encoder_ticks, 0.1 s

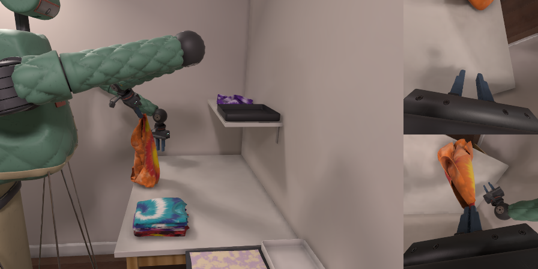R joints 103 -13 -100 116 -120 73 -69, 409 404 1159, 42 37 -83, -49 86 13, 2. L joints 6 90 -37 112 77 -62 75, 520 639 894, 0 0 -100, -76 64 0, 26. Torso joints 822. Base. Camera 442 -1068 1472, 19 94 -27, 98 -19 2
3225,1896,905,3373,683,2880,1265,2,2120,3071,1629,3323,2920,1343,2907,26,822,0,0,2048

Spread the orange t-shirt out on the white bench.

3212,1904,885,3358,673,2861,1251,0,2120,3071,1629,3322,2920,1343,2906,26,822,0,0,2048
